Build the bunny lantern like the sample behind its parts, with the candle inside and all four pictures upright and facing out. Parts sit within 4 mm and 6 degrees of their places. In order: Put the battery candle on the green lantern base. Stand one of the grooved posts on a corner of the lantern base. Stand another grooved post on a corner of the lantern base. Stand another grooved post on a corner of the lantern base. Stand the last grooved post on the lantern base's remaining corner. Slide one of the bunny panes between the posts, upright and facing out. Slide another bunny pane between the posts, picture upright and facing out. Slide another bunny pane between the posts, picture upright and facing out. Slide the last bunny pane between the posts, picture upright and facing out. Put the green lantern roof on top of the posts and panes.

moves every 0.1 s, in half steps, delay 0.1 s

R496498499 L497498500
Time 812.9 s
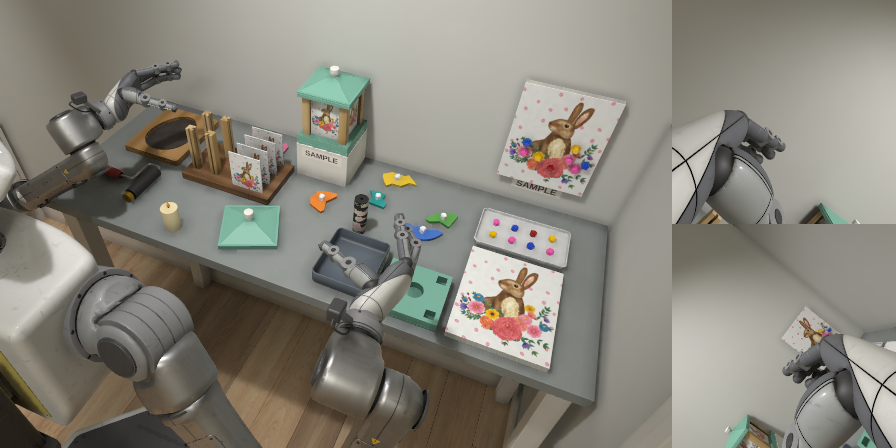C545 R515644388465500594594496535104t509490633i525612635m507613635r489613631e490727309 L413654509599500512512520403104t509510633i525388635m507387635r489387631e302719468

R497496500 L497496500
R499486499e501488501 L496486499e500490500
R497474497e499476501 L497474497e500476497
R496464499e497464500 L497464497e500464497
R496454499e503456500 L496456499e501458501
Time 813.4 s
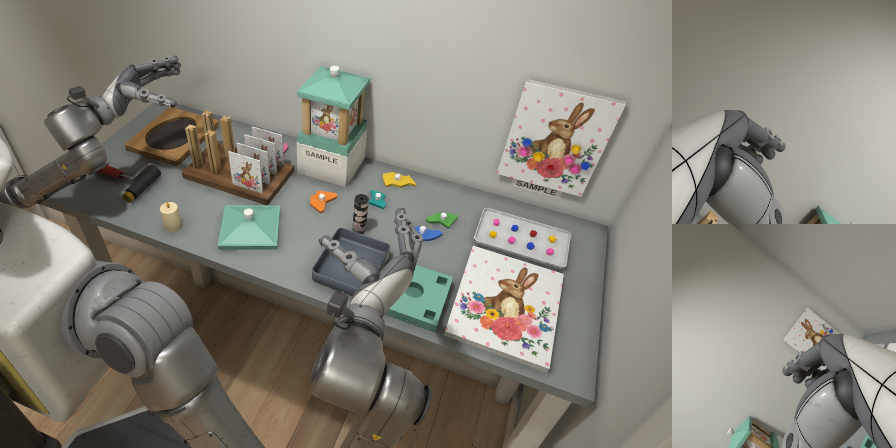C545 R515640388465500594594496535104t509490633i525612635m507613635r489613631e490725309 L413650509599500512512520403104t509510633i525388635m507387635r489387631e302716469

R497444500e511448497 L497446500e501450507
R499446499e510450499 L499446499e501452507
R497454497e503456500 L499452499e501456501
R497458497e499460501 L497458497e501460499
R496456499e500458500 L496458499e500460500
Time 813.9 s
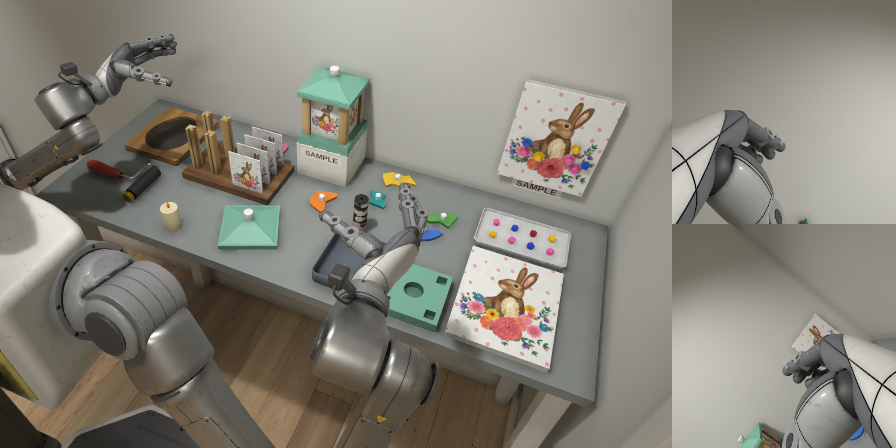C545 R515627388465500594594496535104t509490633i525612635m507613635r489613631e492712308 L413637509599500513512520403104t509510633i525388635m507387635r489387631e302704470

R496458499e499460501 L496460499e499460499
R497458500e499460501 L497458500e500460500
R499458499e500460503 L499456499e501458499
R497456497e500458503 L497456497e500458500
R496454499e501456501 L497456497e500458500
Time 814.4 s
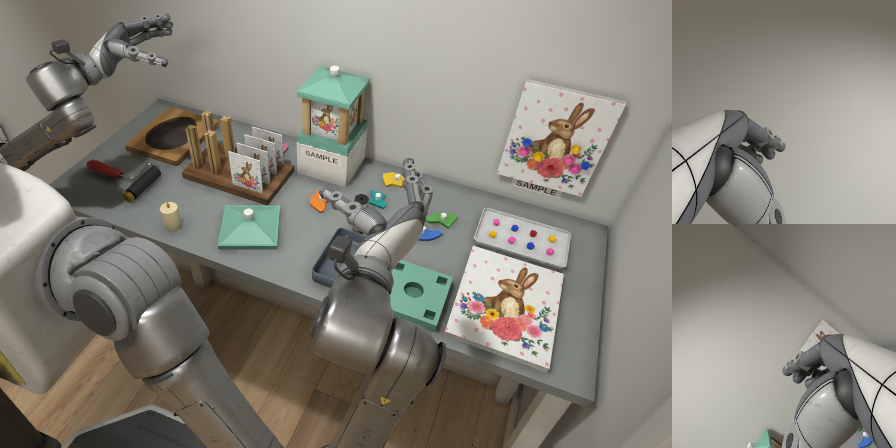C545 R515616388465500594594496535104t509490633i525612635m507613635r489613631e491701308 L413626509599500512512520403104t509510633i525388635m507387635r489387631e302693469

R496456499e500458500 L496456499e500458500
R496458499e500460500 L496458499e500460500
R497456497e501458501 L496456499e500460500
R499456499e501458501 L497456500e500458500
R497460500e497460503 L499460499e500460497
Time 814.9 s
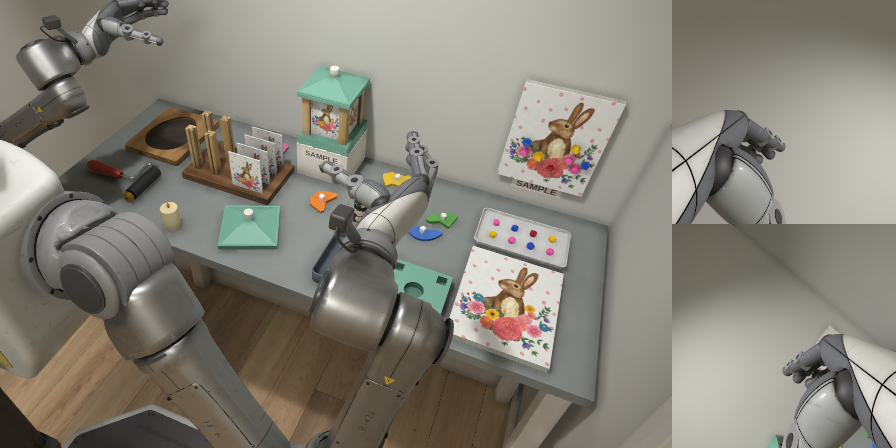C545 R515604388465500594594496535104t509490633i525612635m507613635r489613631e491689308 L413615509599500513512520403104t509510633i525388635m507387635r489387631e302681469

R496466499e490468504 L497468497e499466493
R496478499e490478504 L496478499e499476493
R496490499
hold
hold
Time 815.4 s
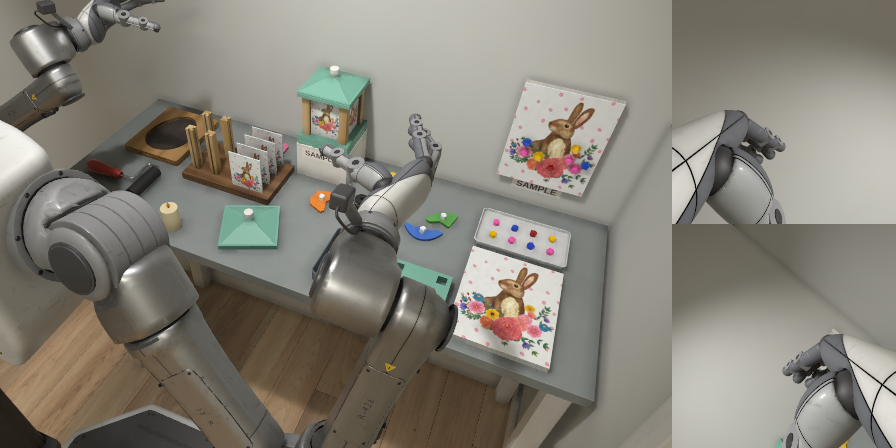C545 R515599388465500594594496535104t509490633i525612635m507613635r489613631e489682309 L413609509599500513512520403104t509510633i525388635m507387635r489387631e302674468

hold
R497496497
B500499499
B498493491
B495482476
B491469460
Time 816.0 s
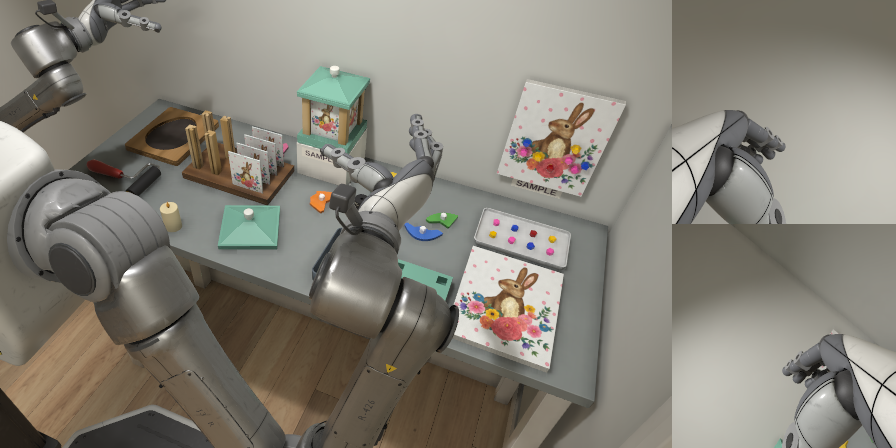C545 R515598386466500594594496534104t509490633i525612635m507613635r489613631e490682307 L414609509599499512511520403104t509510633i525388635m507387635r489387631e304674468

B488458447
B485451437
B483448432
B483448432
B485451436
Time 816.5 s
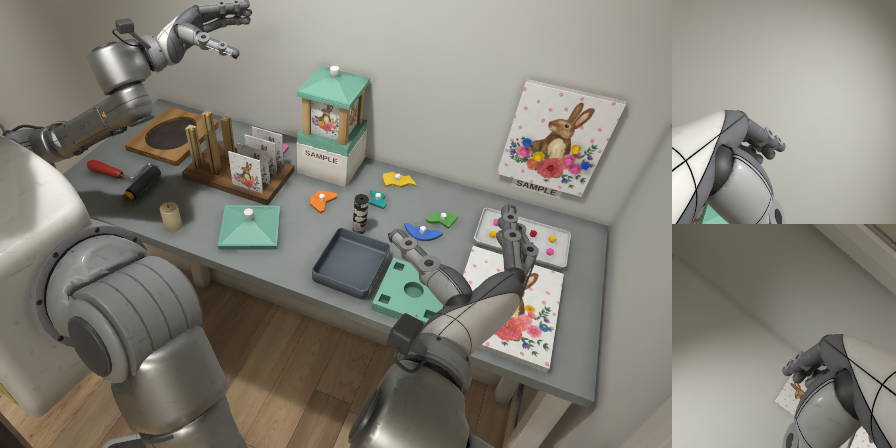C545 R537599342486499599599496514104t509490633i525612635m507613635r489613631e495682270 L463609482600500491491520402104t509510633i525388635m507387635r489387631e345674465

B487459446
B491470460
B495482476
hold
hold
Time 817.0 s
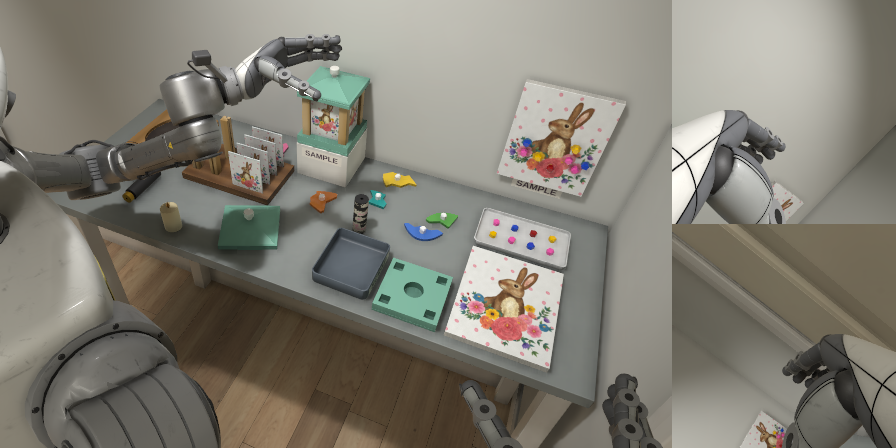C545 R547599299503499600600496497104t509490633i525612635m507613635r489613631e494682237 L498609451597500474475520405104t509510633i525388635m507387635r489387631e379674456

hold
hold
hold
hold
hold
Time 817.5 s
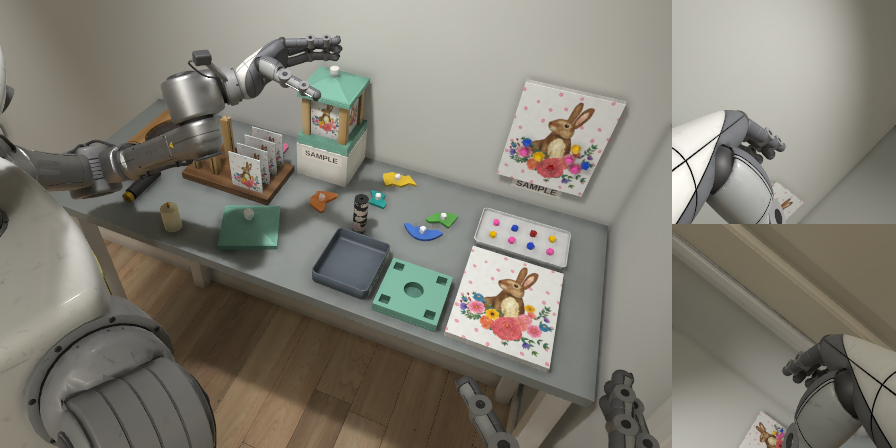C545 R546599301503500600600496497104t509490633i525612635m507613635r489613631e493682237 L498609452597500474475520405104t509510633i525388635m507387635r489387631e380674456

hold
E501500
E514501
E541504
E573507
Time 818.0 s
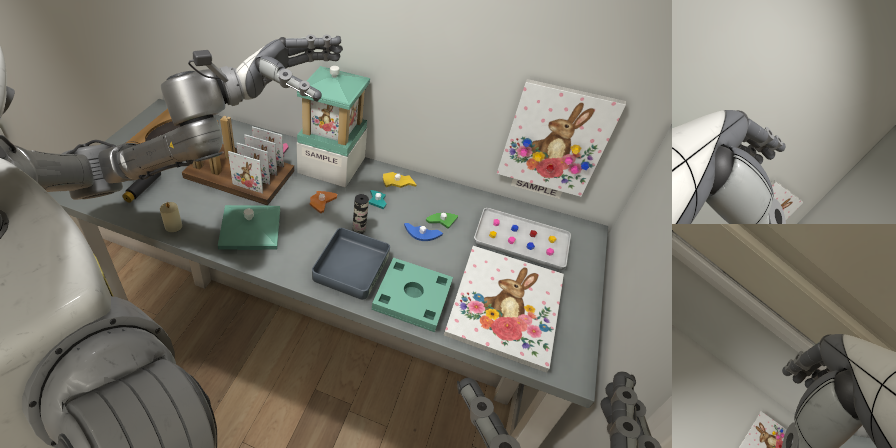C545 R546599301503500600600496497104t509490633i525612635m507613635r489613631e493682237 L498609452597500474475520405104t509510633i525388635m507387635r489387631e380674456

L496498498 E596509
E600509
E582508
E551505
hold
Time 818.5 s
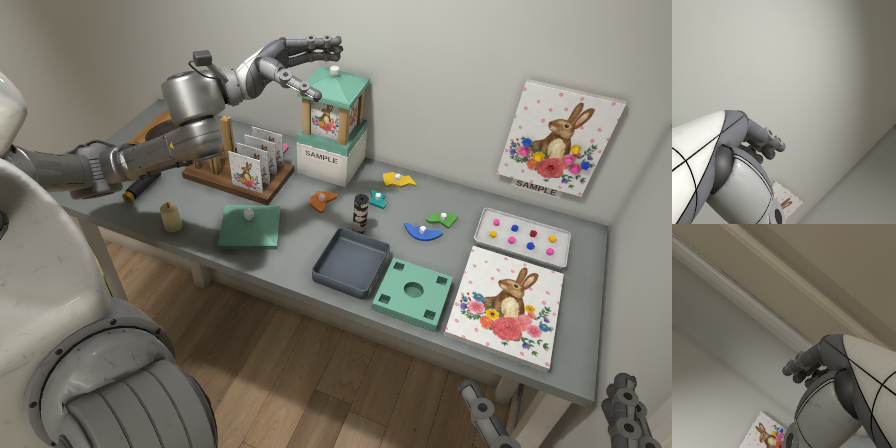C545 R546599300503500600600496497104t509490633i525612635m507613635r489613631e493682237 L498609451597500474475520405104t509510633i525388635m507387635r489387631e380674456

hold
hold
hold
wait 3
Lr500504501
Lr499525499
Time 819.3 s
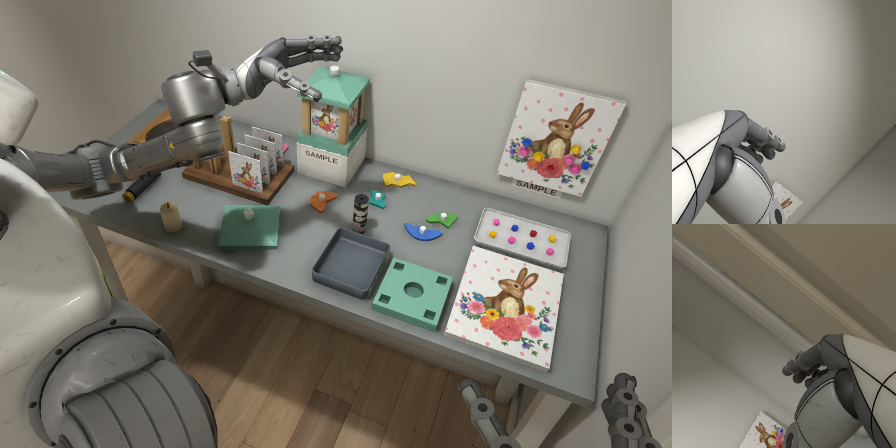C545 R546599300503500600600496497104t509490633i525612635m507613635r489613631e493682237 L498609451597500474475520405104t509510633i525388635m507387635r489387631e380674456

Li501500500r499561478
Lr500561450
Lr502534446
Lr501508466
hold
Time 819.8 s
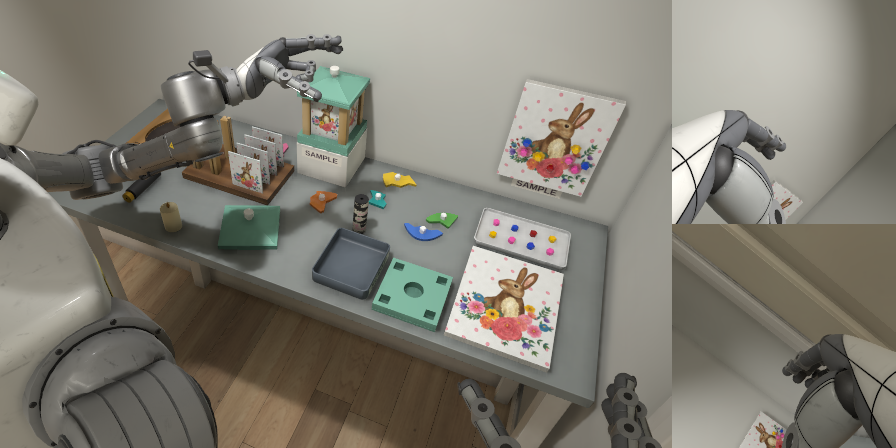C545 R546599300503500600600496497104t509490633i525612635m507613635r489613631e493682237 L498609451597500474475520405104t509510633i526388635m507387635r489456578e380674456

Lr501500496
R497502502t500502501i500498501m500498500r500498500 L493502500t501496501i500503501m500502500
R501512514496498501500t501505501i500494501m500494500r500494500 L480510503499500498500t501492501i500507501m500506500r500500499
R506528531490494500500t501508500i500491500m500491500r500491500 L464524505498498497500t502490500i500509500m500509500
R508546551484490499500t502510500i500493499m500490500r500490500 L442540509496496498500t502490500i500510499m500510500
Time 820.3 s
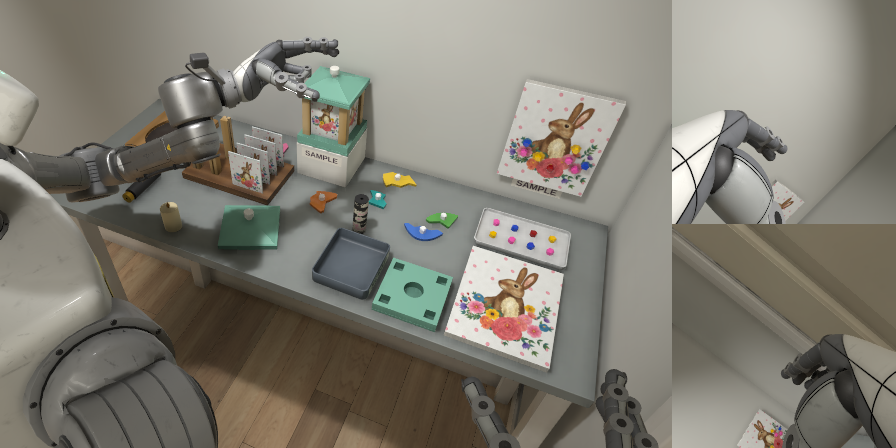C545 R547601303502502600600496498097t509494634i525606637m506608635r489609631e493683237 L495611452597499474475520405094t510504634i526394636m506392635r489457571e378675455

R515560566480488500500t502510500i500496498m500490500r500490500 L427554512495496496500t502491500i500509499m500510500
R516568575477486500500t502510500i500495499m500490500r500490500 L418560514494496495500t502490500i500509500m500510500e399542438
R517572577477486500500t502510500i500492500m500489500r500490500 L415564513494496495500t502490500m500511500
R519572576477486500500t502510500i500490500m500489500r500490500 L417564512495496496500t501496500i500506500m500505500
R519572576476486498500t502510500i500490500m500489500r500489500 L416564511494496499500t501497500i500505500m500505500
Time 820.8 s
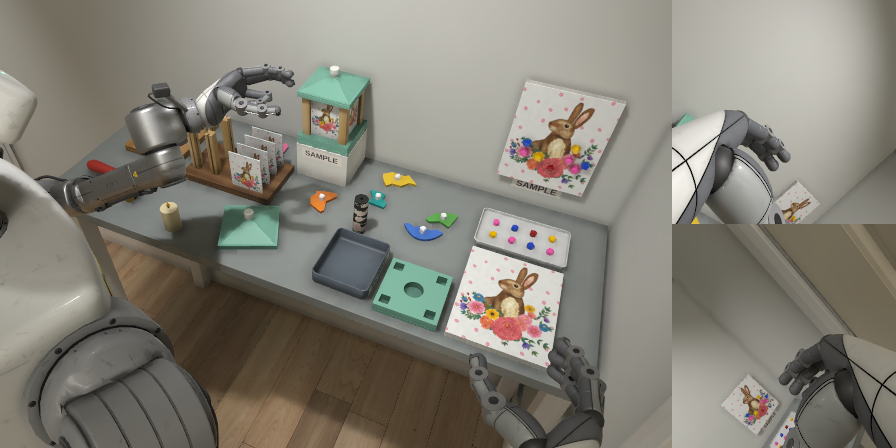C545 R551619321490520597599497511066t512511634i525594635m506591635r489592631e496686243 L476626455598495478479516403064t512488634i526407635m506409635r489457571e355685441

R519572576476486498500t502510500i500490500m500490500r500489500 L417566512496494501500t500496500i500503500
R519572576476488498500t502509500i500490500m500490500r500489500 L420566513495494504500t500501500m501500500
R520572577476488495500t501509500i500489500m500495500r500495500e534502529 L420568513496494508500t499500500i500501500m500501500e409490428
R520570577476486495500t500502500i500495500m500495500r500495500e537502532 L421568511497494512500m500501500e411478437
R519572578476486495500t500502500i500495500e538498534 L422568513496494515500e414470442
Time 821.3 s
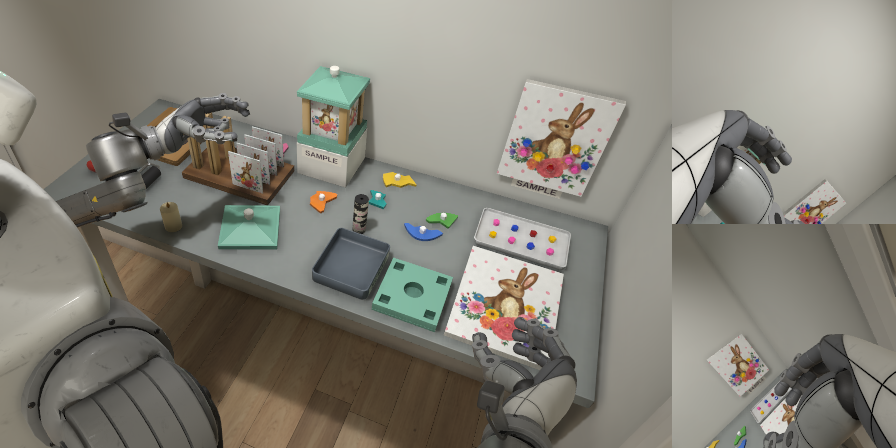C545 R557640342478540589597498525036t514525634i525577635m506577635r489577631e502687249 L454644459599499484484511402059t512487634i526412635m507411635r489457571e329688419

R520572577478486494500t500499500i500499500m500499500e538496534 L424568512499494518500e420460450
R520572577477486492500t501511498i500493499m500497499e539496538 L426568511500492523500e422452459
R520572577477486492500t500501500i500498500m500499500 L427570509499492526500
R519568576478488491500t500502500i500499500m500499500 L428570511497494530500
R519562568481488492500t499497501i500502500m500501500 L430570510500494533500
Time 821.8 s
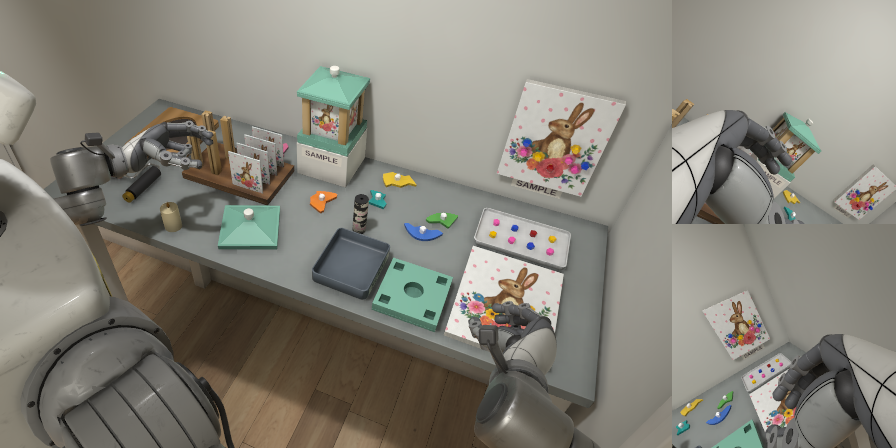C545 R562661363469559575592500539027t515529633i525572635m506573635r489574631e512686259 L434664463598519490489506401058t512487634i526412635m507412635r489457571e308677405

R514548552485492494500i500501500 L430570510498494534500
R508532531489496496500e515502526 L430570510498494534500
R504512512 L430570510499494536500
R500502503499500498500 L433570510499494536500
L437570509498494531500e476448508
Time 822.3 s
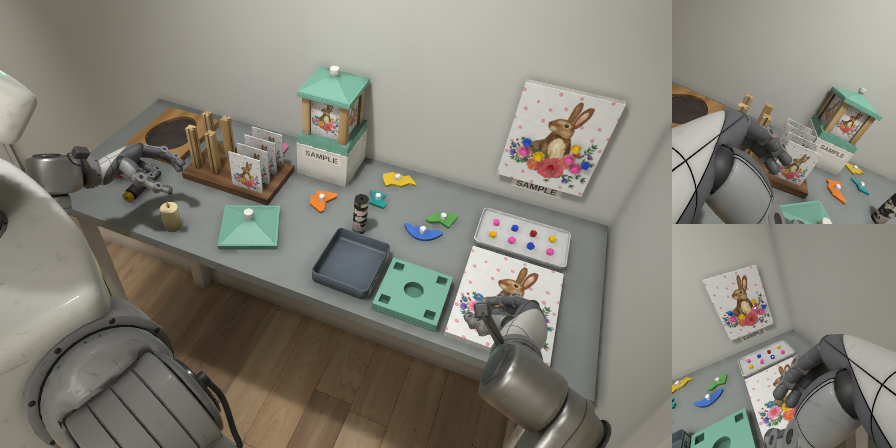C545 R564671373467567567590500544030t515527634i525574635m506574635r489574631e518686267 L415685466587548495493502400058t512487634i526412635m507412635r489457571e293659402

L449566508498496527500e485466506
L471554504499498516500e496492501
L490538500e505512496
R500498497 L498520497e505512496
Le503504500
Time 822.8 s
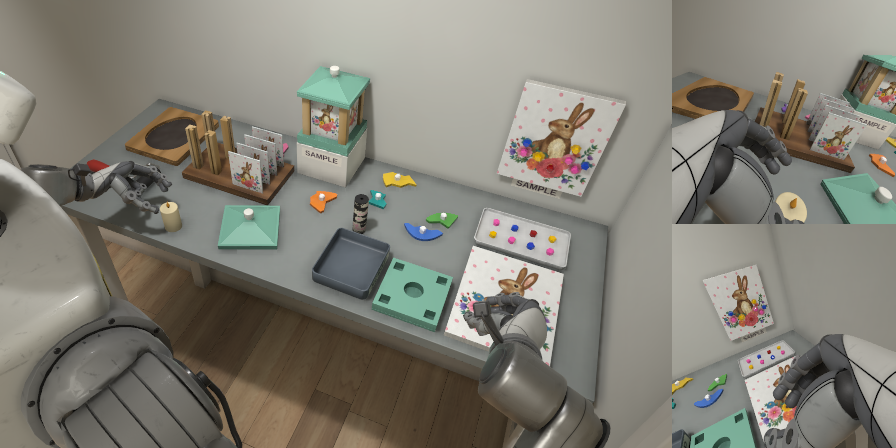C545 R564671373467567567590500544030t515527634i525574635m506574635r489574631e518686267 L406700468579561496495500400058t512487634i526412635m507412635r489457571e290654402

hold
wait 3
R498498497 L499496498
hold
hold
hold
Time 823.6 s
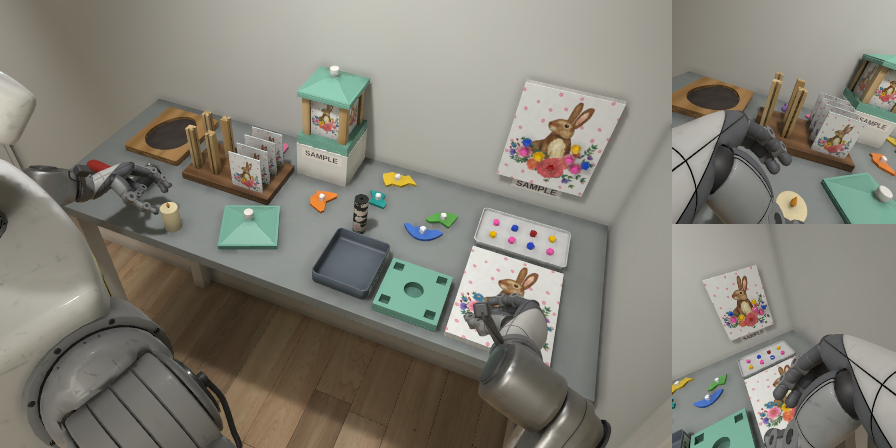C545 R564671372467567567590500544030t515527634i525574635m506574635r489574631e518686267 L406700468579561496495500400058t512487634i526412635m507412635r489457571e290654402

R499498498 L500512497501500502500
L505526496500500503500
L508534497
L508536497
L508534497
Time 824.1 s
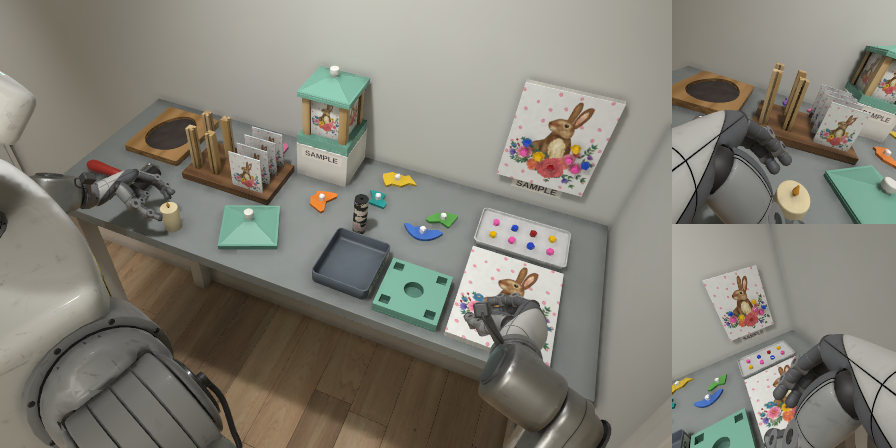C545 R564671372467567567590500544030t515527634i525574635m506574635r489574631e518686267 L407706467578562496495500400058t512487634i526412635m507412635r489457571e292658401

L506528498
L503516498
hold
hold
Lt500498500i500502500m500502500
Lt501495500i500505500m500505500
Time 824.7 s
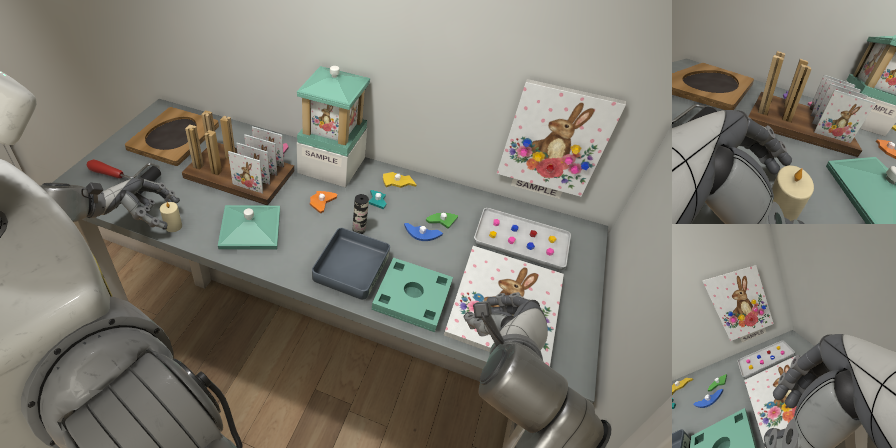C545 R564671372467567567590500544030t515527634i525574635m506574635r489574631e518686267 L408711467578562496495500400058t513486634i526412635m507412635r489457571e295663399

Li500505500m500505500
Lt501496500i500505500m500505500
Lt501496500i500505500m500505500
Lt501496500i500505500m500505500
Lt501496500i500505500m500505500
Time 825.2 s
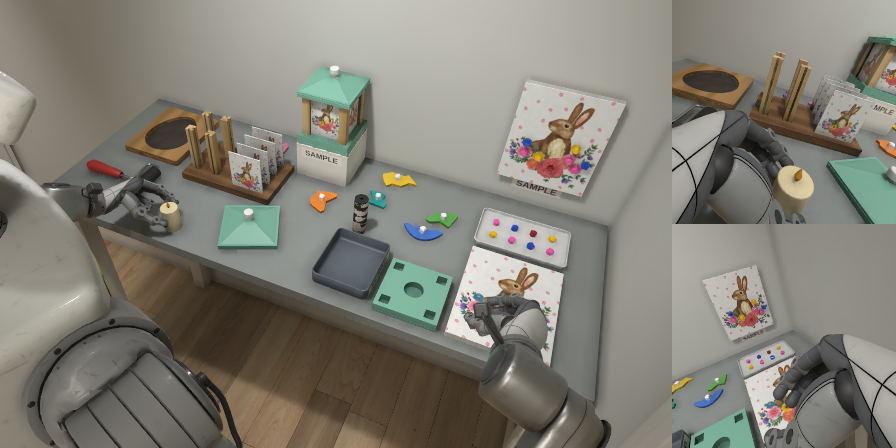C545 R564671372467567567590500544030t515527634i525574635m506574635r489574631e518686267 L408711467578562496495500400043t514480634i526420635m507420635r489457571e294663399

Lt501496500i500505500m500505500
Lt501496500i500505500m500505500
Lt500501500i500502500m500502500
Lt500495499i500502499m500502499
Lt501489498i499504499m500504498r500500497
L499496498t501484497i499506499m500505498
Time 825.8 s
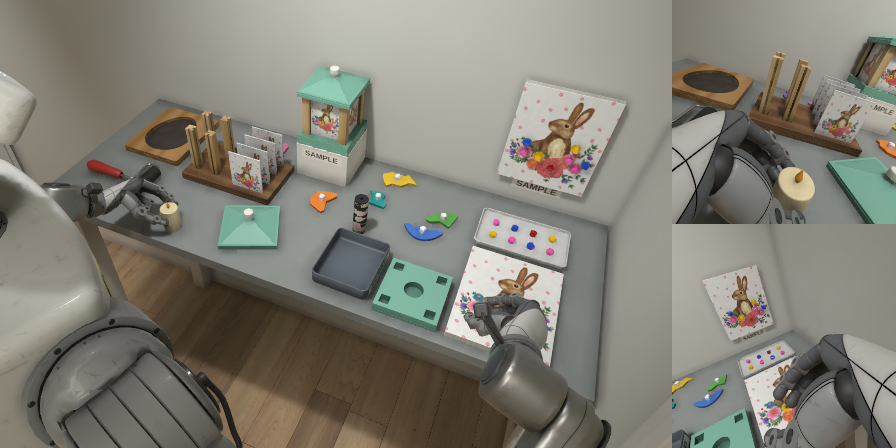C545 R564671372467567567590500544030t515527634i525574635m506574635r489574631e518686267 L408711467578562496495500400036t514478634i526425635m507426635r489457571e294663399

L499482498t501486497i499506499m500506498r500500497
L506466495t501486497i499508498m500507498r500500497
L536460485501502502500t501486497r500500497
L569462476501504504500t501486497r500499497
L588464471501506504500t501486497r500499497e541518574
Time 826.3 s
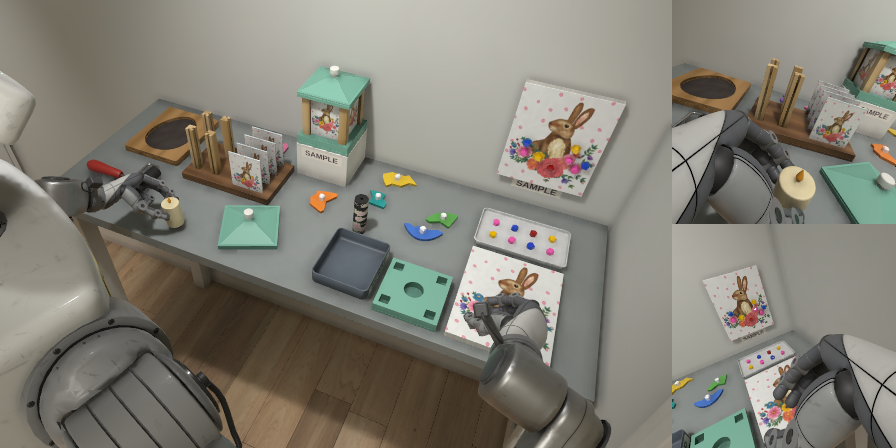C545 R564670372467567567590500544030t515527634i525574635m506574635r489574631e518686267 L412705466578562496495500400033t514475634i525425635m507427635r489457566e294661403

L595466467501506504500t501486497r500499497e553528578
L596468465501506504500t501486497r500499497e566538575
L596470465501506504500t501486497e577544570
L596476465501506504500t501486497r500499498e589550563
L598482464501506504500t501486497r500498499e600556557
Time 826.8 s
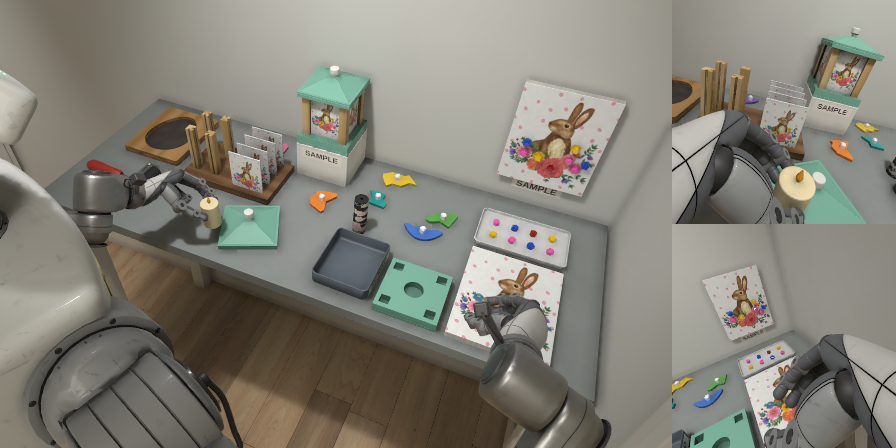C545 R564671372467567567590500544030t515527634i525574635m506574635r489574631e518685267 L437697457575566493490501400033t514475634i525425635m507427635r489455561e310670422

L598486464500506503500t501486497e609556549
L601490465500508503500t501486497e614554539
L599494466501508504500t500486497e618548531
L598496464501506504500t500486497e621542525
L598498464501506504500t500486497e620534517
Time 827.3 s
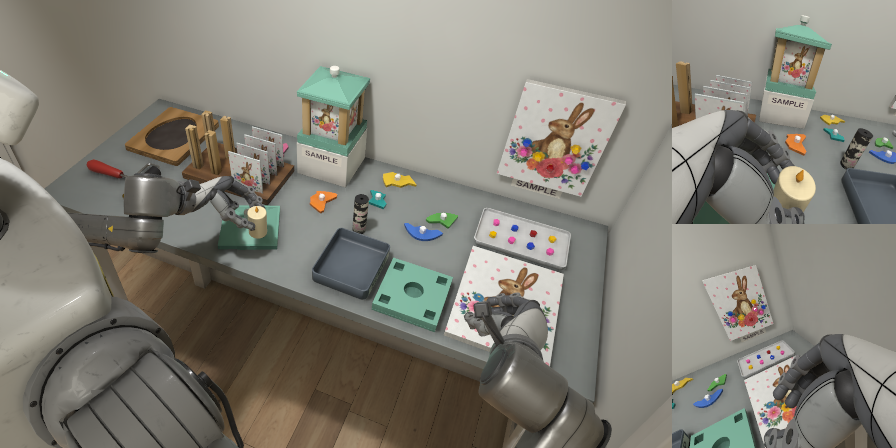C545 R564671372467567567590500544030t515527634i525574635m506574635r489574631e518686267 L464695448572569489485501401033t514475634i525425635m507427635r489453560e339685433

L598500464501506504500t500486497e620528510
L596500465501506504500t500486497e616520505
L596500465501506504500t500486497e614514502
L599500466501506504500t500486497e613508498
L598502467500504503500t500486497e608502494
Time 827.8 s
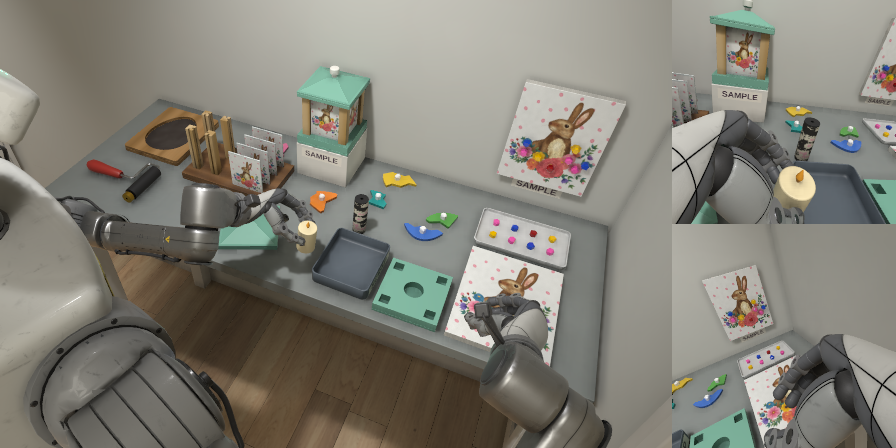C545 R564671372467567567590500544030t515527634i525574635m506574635r489574631e518686267 L491695439568572486480501402033t514475634i525425635m507427635r489453560e371692436

L596502465500504503500t500486497e606498491
L596504465502506503500t500486497e602492489
L598504467502506503500t500486497e599488486
L596504465501506504500t500486497e597484483
L596504465501506504500t500486497e596480481
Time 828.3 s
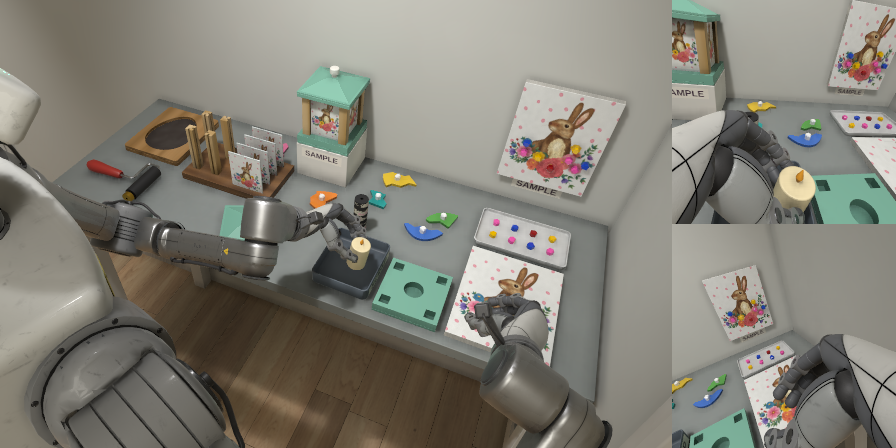C545 R564671372467567567590500544030t515527634i525574635m506574635r489574631e518686267 L519697429564575484475501403033t514475634i525425635m507427635r489453560e399691433

L596502468501504502500t500486497e593474478
L592502469501504502500t500486497e588472474
L583506471501504502500t500486497e578472474
L552516483501504502500t500486497e547484480
L521524494t500486497e518496487
